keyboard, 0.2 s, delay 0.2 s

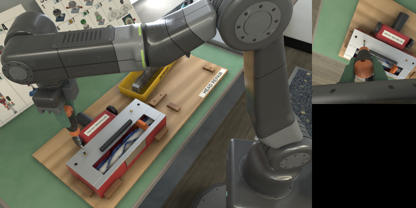R -233 477 400, 0 100 0, 11 0 99, 31. Base. Camera 1600, -3 74 67, 100 3 0

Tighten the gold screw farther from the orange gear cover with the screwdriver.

> e23 x9
